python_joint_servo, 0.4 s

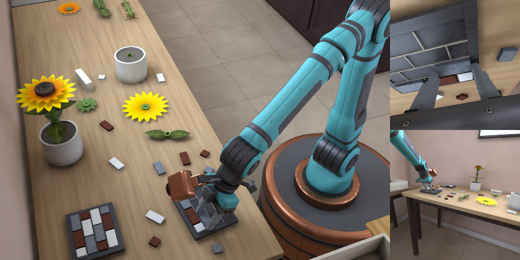R joints -6 1 115 -11 40 22, 724 39 32, 43 -8 -90, 17 98 0, 52. Camera 1146 567 1017, -43 -58 -69, -80 59 0
arm.servo_j([-0.098, 0.016, 2.004, -0.186, 0.694, 0.391])
arm.gripper.move(0.052)

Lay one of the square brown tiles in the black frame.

arm.servo_j([-0.096, 0.017, 1.998, -0.175, 0.706, 0.380])
arm.gripper.move(0.067)
